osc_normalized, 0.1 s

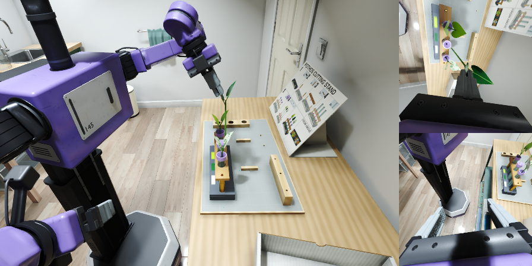R 345 -328 1107, -31 69 -66, 83 54 17, 94. L 492 103 1177, 47 -2 -88, 85 25 46, 2. Base. Camera 642 -479 1449, -29 77 -57, 95 31 -6

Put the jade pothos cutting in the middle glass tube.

[0.000, 0.000, 0.000, 0.000, 0.000, 0.000, -1.00, -0.007, 0.003, 0.000, 0.000, 0.000, 0.000, 0.92, 0.000, 0.000, 0.000]
